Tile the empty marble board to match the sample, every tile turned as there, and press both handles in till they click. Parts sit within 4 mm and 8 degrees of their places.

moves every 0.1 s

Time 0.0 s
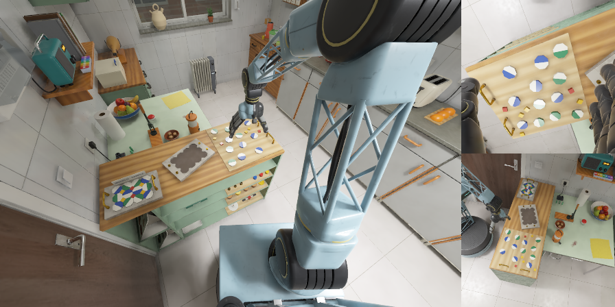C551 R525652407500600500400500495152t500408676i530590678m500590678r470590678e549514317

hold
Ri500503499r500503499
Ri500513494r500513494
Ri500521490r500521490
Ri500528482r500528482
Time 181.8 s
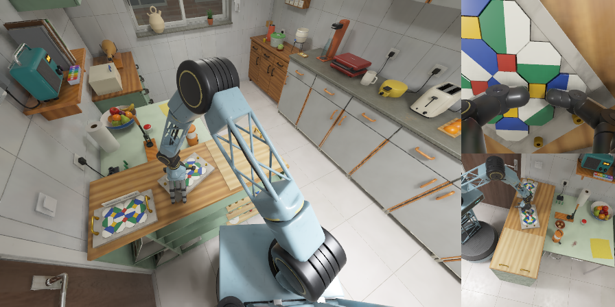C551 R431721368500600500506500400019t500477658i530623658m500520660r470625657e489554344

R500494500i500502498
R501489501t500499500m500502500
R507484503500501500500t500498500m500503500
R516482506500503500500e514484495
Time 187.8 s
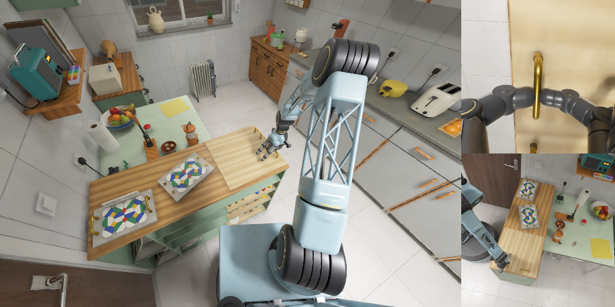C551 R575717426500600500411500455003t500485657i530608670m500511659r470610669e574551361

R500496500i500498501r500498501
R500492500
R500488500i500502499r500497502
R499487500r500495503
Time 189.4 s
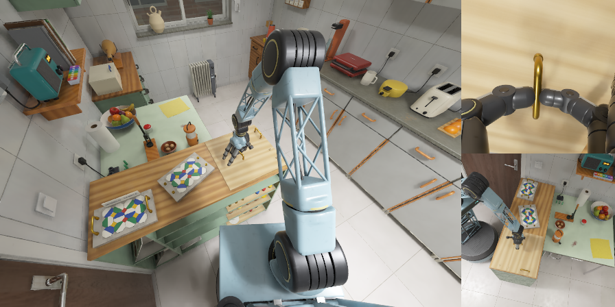C551 R513712416500600500421500439003t500485657i530606672m500511659r470600674e539545358

R438498490500494501500e465503495
R438497490500494500500
R437497490500494500500
R437497490500494501500
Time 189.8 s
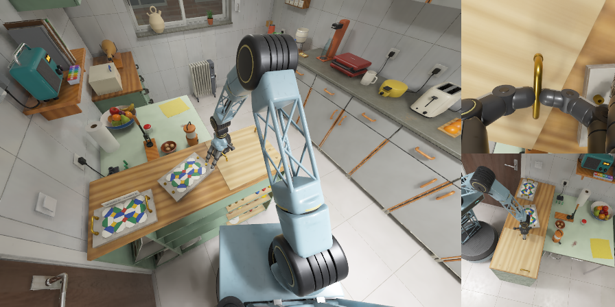C551 R486711412500600500427500432003t500485657i530606672m500511659r470600675e523546356

R439496490500495501500
R441496491500495500500
R449497492500495500500
R460499493500496500500
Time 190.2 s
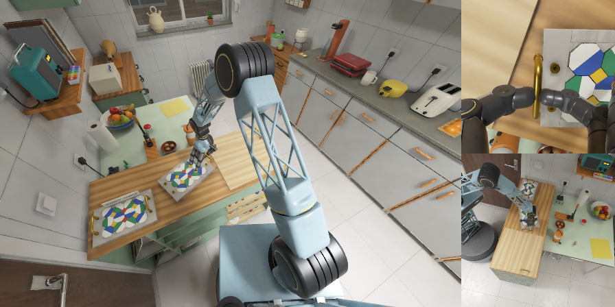C551 R463710408500600500432500426003t500485657i530606672m500511659r470600675e511549353

R474499496500497501500e484504496
R484499497e489502497
R492499498e496501499
Re500501500
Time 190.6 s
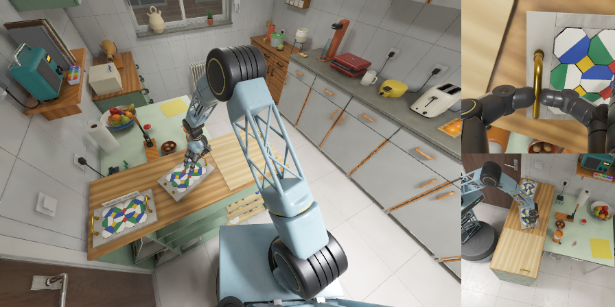C551 R456710407500600500434500425003t500485657i530606672m500511659r470600675e505551352

hold
hold
R499501500
R499503499
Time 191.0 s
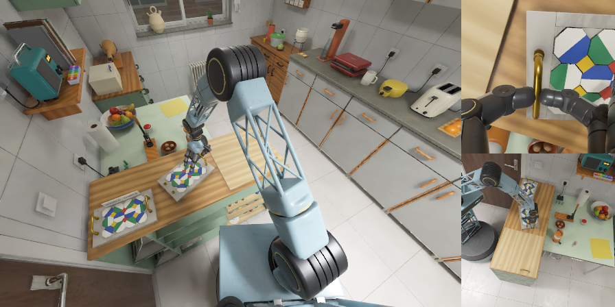C551 R456710407500600500434500425003t500485657i530606672m500511659r470600675e505551352

R499504499
R500503500
R500503500
R500504500
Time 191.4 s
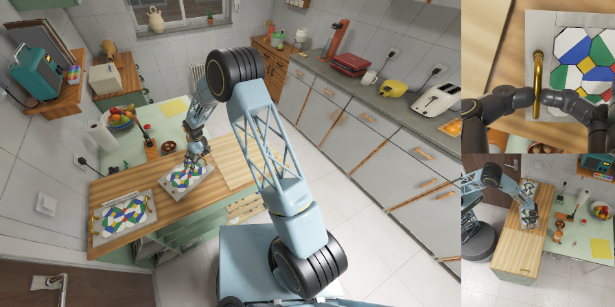C551 R455712406500600500434500425003t500485657i530606672m500511659r470600675e505552353

R500504500
R500503500
hold
hold
hold
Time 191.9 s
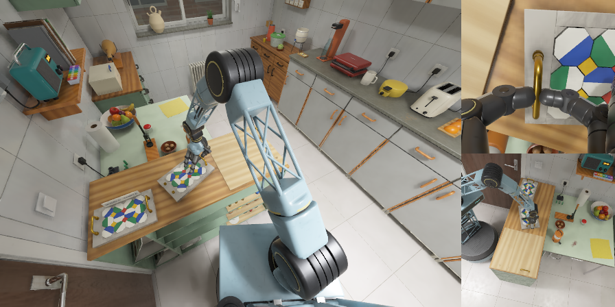C551 R455713406500600500434500425003t500485657i530606672m500511659r470600675e504553353

R501503500
R501507500
R500509500
R500511500
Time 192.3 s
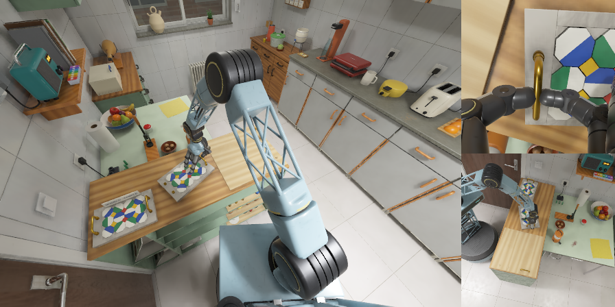C551 R455714407499600500434500425003t500485656i530606672m500511658r470600675e504554354

R501511499
hold
R500504500
R500498500
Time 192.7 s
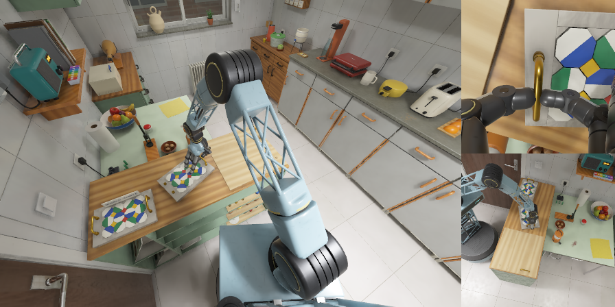C551 R455714407499600500434500425003t500485656i530606672m500511658r470600675e504554354

R500495500
R500492500
R500492500
R500495500
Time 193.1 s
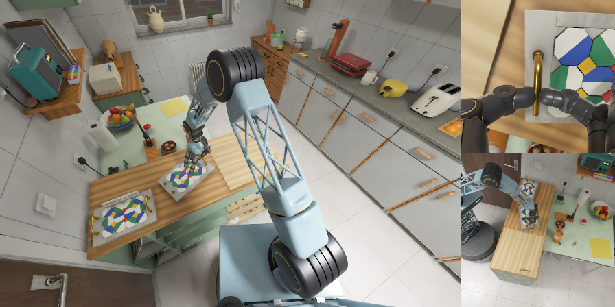C551 R456712406500600500434500425002t500485658i530606672m500511660r470600675e505552353

R500496500t500509495m500485491r500499500
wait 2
Rt500510494m500484490r500497501
Rt500508495m500488492
Rt500503499i500501500m500496498r500499500
Rt500499500m500501500r500502499
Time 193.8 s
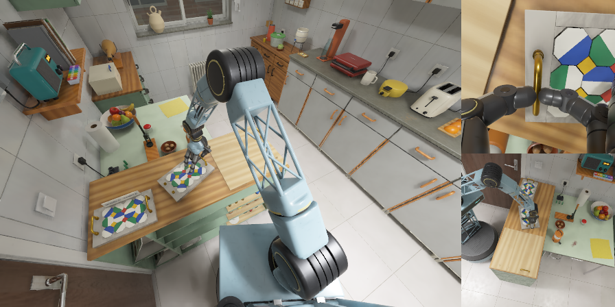C551 R456712406500600500434500425002t500485659i530606672m500511661r470596676e505552353

R500498500
Rt500498499i500500501
Rt500497500i500502499m500503500r500506497
Rt500495499i500510493m500506499r500514492
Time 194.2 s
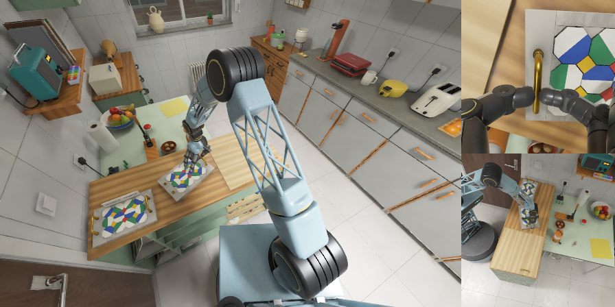C551 R455711407500600500434500425004t500484658i530605672m500512661r470599674e505552353

Ri500509494r500516490
Rt500498499i500514489r500516489
Ri500510492r500514490
Ri500510492r500510492
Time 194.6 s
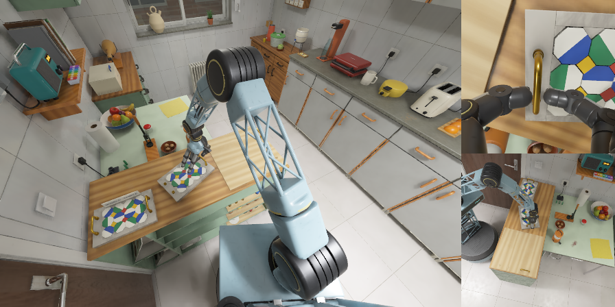C551 R455711407500600500434500425013t500481658i530618663m500517660r470618662e505552353

Rr500506495
Ri500503497r500502498
hold
Ri500503497r500503497
R501499500r500505496
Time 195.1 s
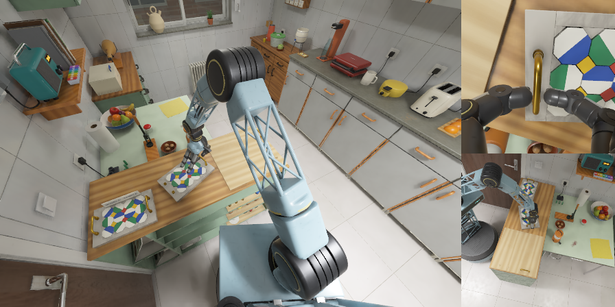C551 R455711406500600500434500425013t500481657i530622660m500517660r470621660e505552353

R501494500
R501489500t500498501i500504496m500502500
R506487503t500495501m500505500r500501499
R513488508500501500500t500495500m500505500
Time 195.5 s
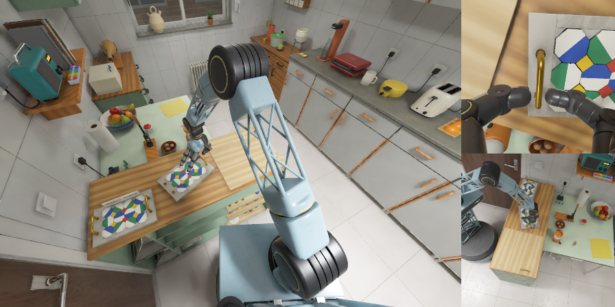C551 R457708407500600500434500425016t500479658i530622659m500519660r470625656e507550352

R524492516500503500500t500496500i500503497m500504500
R534496523500504500500
R543499529500505500500i500503497
R549500531500505500500
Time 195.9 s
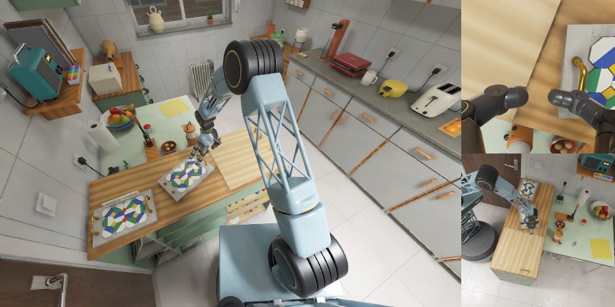C551 R470705416500600500430500429023t500476658i530621660m500522660r470625657e516549355

R552501532500505500500
R552500533500506500500e525505513
R551500534500506499500i500503497
R550499533500506499500
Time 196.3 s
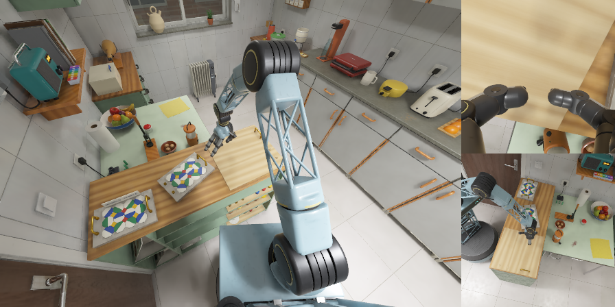C551 R495706432500600500423500436024t500475658i530620661m500522660r470625657e527551361

R552500533500506500500
R552500533500506500500i500503497
R551500533501505500500
R550500533501505500500i500503497
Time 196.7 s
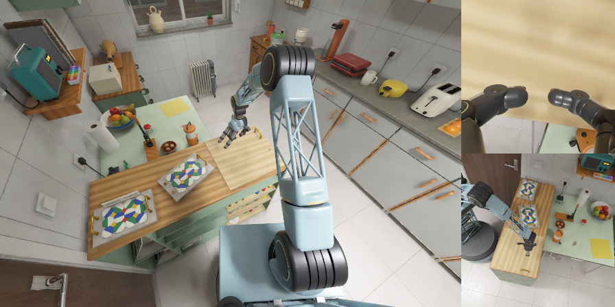C551 R517706447500600500418500442024t500475658i530619662m500522660r470625657e540555366

R552500533500506500500i500503497
R552500534500506500500i500503497
R551503533501506500500i500507494
R549506531501506499500e519521513
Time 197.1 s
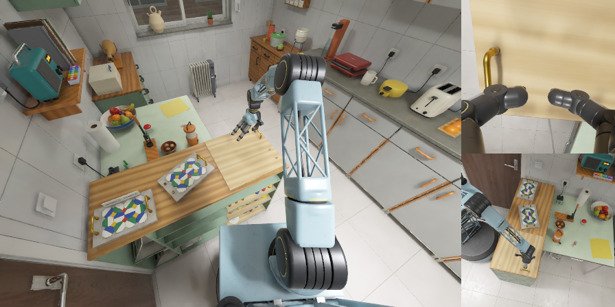C551 R539706461499600500413499450024t500475658i530619662m500522660r470625657e552563372

R542510526500505499500i500507494e515523512
R531513521500503500500e513522511
R522511515501502500500
R514506509
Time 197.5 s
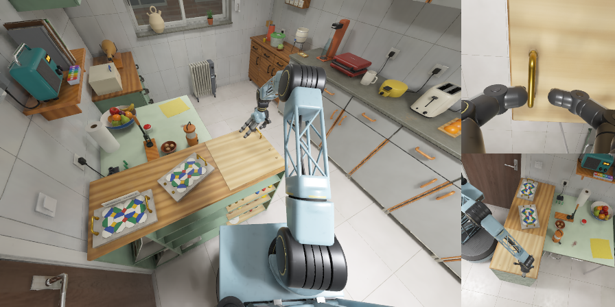C551 R552711470499600499411499454024t500475658i530625657m500522660r470625657e558572377

R506503503501501499500
R502500501
hold
hold
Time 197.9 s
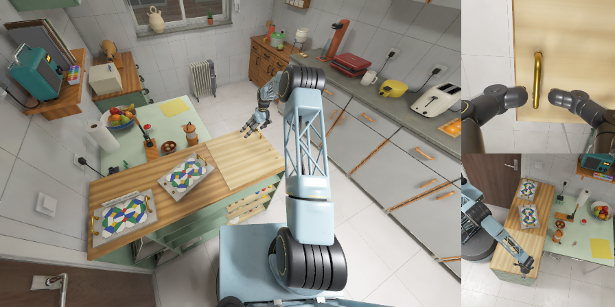C551 R553711470500600500411500455024t500475658i530625657m500522660r470625657e559573378

R499504501
R499509503
R499512502
R500512500
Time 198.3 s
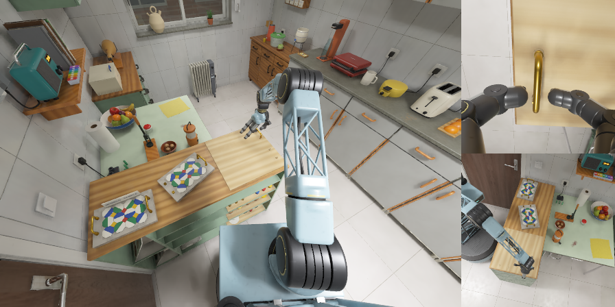C551 R553715471500600500411500455024t500475658i530625657m500522660r470625657e558576379

R500509500
R500506500
R500503500
hold
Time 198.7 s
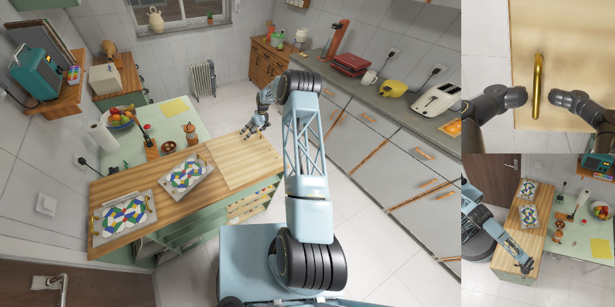C551 R553718471500600500411500455024t500475658i530625657m500522660r470625657e559578380

hold
Rt500504500m500496500
Rt500505500m500495500
Rm500495500
Rt500504500m500495500
Rt500503500m500495500
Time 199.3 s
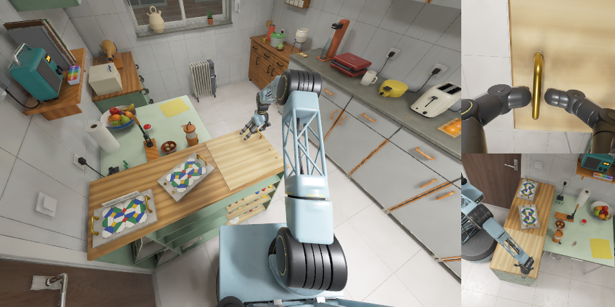C551 R553718471500600500411500455014t500480658i530625657m500517660r470625657e559578380

Rt500503500m500495500
Rt500504500m500495500
Rt500504500m500495500
Rt500500499m500499499
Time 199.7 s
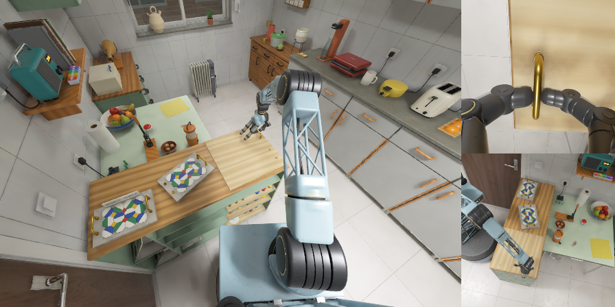C551 R553718471500600500411500455006t500483659i530625657m500513661r470625657e559578380

Rt500502497i500499501m500494496r500497502
Rt500505496i500495504m500489493r500493506
Rt500508495i500491508m500486492r500493506
Rr500492506
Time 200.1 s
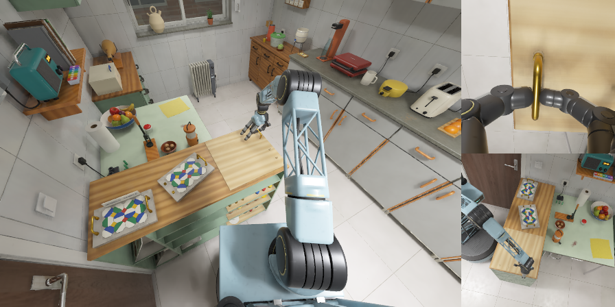C551 R553718471500600500411500455004t500483657i530619662m500511659r470619662e559578380

Rt500509496i500492506m500487493r500492506
Ri500492506r500492506
Ri500492506r500492505
Ri500492505r500492505
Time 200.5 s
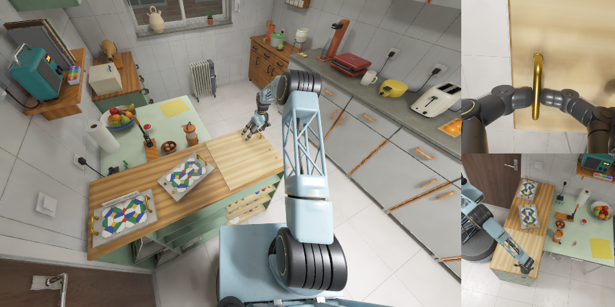C551 R553718471500600500411500455004t500484657i530610669m500511660r470609669e559578380

R500497500i500495503r500492505
R500494500i500499501r500492505
R500488500i500497502r500492504
R500483500
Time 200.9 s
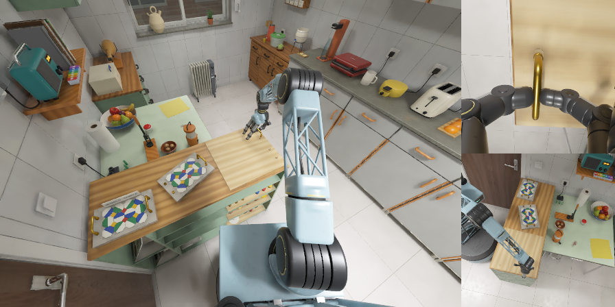C551 R553714471500600500411500455004t500484657i530606672m500511660r470599675e559576379

R500477500i500499501
R500473499i500500499r500497501
R497470497500502500500
R492471493500505500500
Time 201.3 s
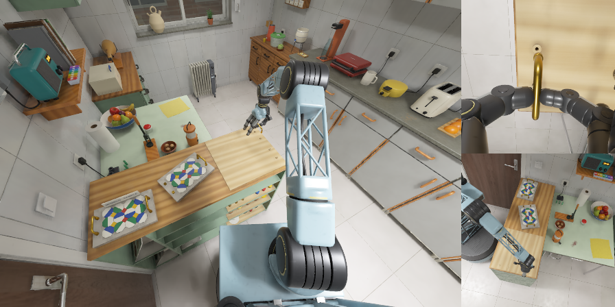C551 R551703470500600501410500457004t500484657i530604672m500511660r470596676e558569375

R482477486499510500500i500495502
R472489477499516501500i500493504
R461497470500521500500
R454499464500525500500i500494503
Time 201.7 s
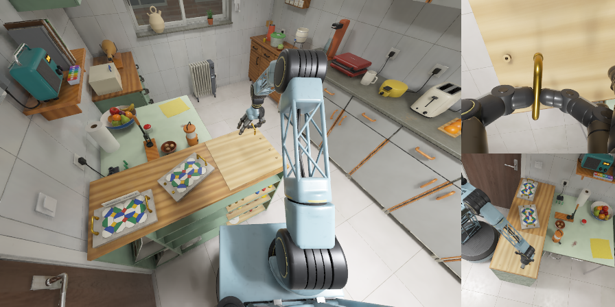C551 R538698460500600501402500482004t500484657i530598675m500511660r470595676e550559369

R450499461499528500500
R450499460499529500500e456480480
R450500460499528500500e455482478
R449499460499528500500
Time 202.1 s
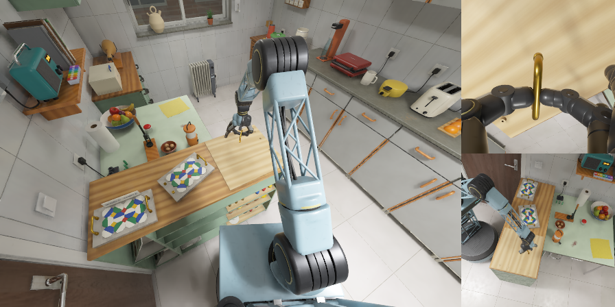C551 R517698442500600500403500525004t500484657i530595676m500511660r470595676e532549361

R450499460499528500500
R450500460499528500500
R449499460499527500500
R449499460499527500500
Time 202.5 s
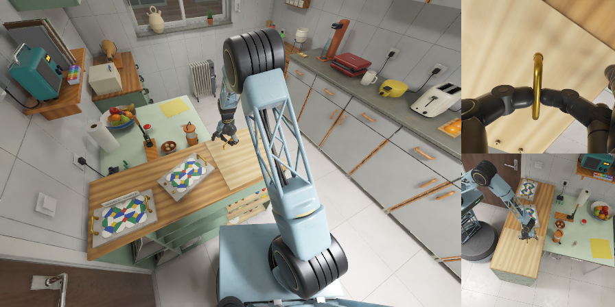C551 R495698425500600500422500563004t500484657i530595676m500511660r470595676e515544350

R450499460500528500500
R450500460500528500500e458494469
R450500460499528500500e458496468
R449500460499528500500
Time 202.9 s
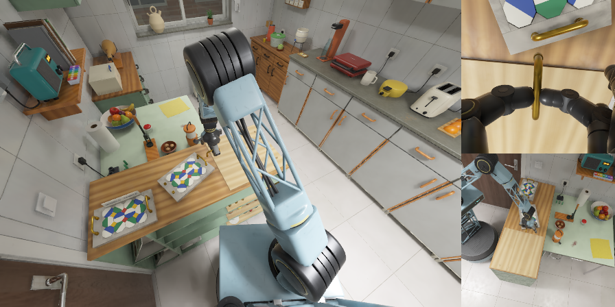C551 R473698407500600500456500590004t500484657i530595676m500511660r470595676e497541337

R450500460500527500500
R450499460500527500500
R450499459500528500500
R450500459499528500500
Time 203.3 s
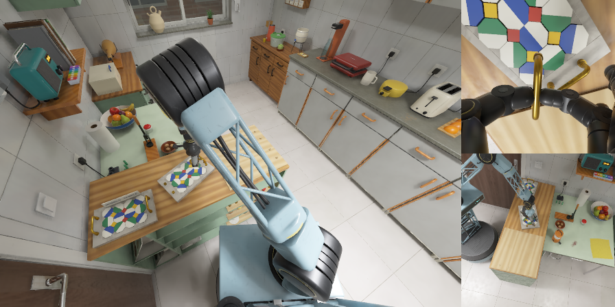C551 R454698392500600500492500600004t500484657i530595676m500511660r470595676e482541321

R450500460500528500500
R450500461500528500500
R450500460500528501500e469509458
R450499460500527501500
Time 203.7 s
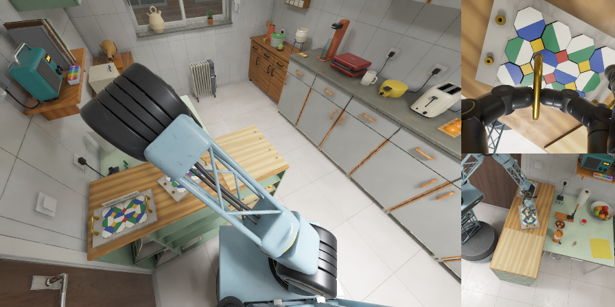C551 R429698372500600500539500592004t500484657i530595676m500511660r470595676e468544304

R455499464500525500500
R464500470500521500500
R473502479500515501500
R483505486499509500500
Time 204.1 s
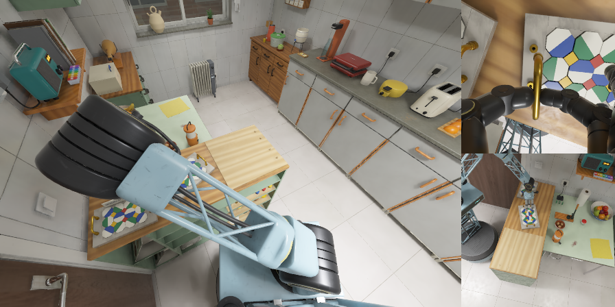C551 R415699361500600500563500577004t500484657i530595676m500511660r470595676e459548290

R491512493499505500500
R497519498
R500521500
R501518500
